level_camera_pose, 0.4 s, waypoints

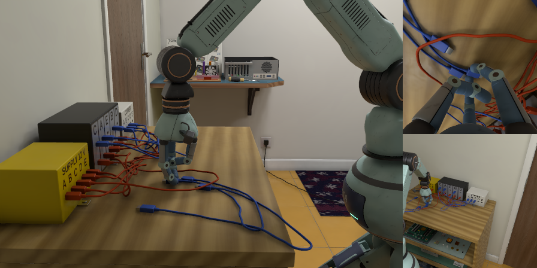R -58 322 819, -2 100 0, -99 -2 17, 22, tips 0 28 102, 12 2 148, -15 7 150. Base. Camera 1160, 0 26 96, 100 1 0
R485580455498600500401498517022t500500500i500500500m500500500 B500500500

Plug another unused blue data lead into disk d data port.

R486580455499600499401499517007i487500495m512496497
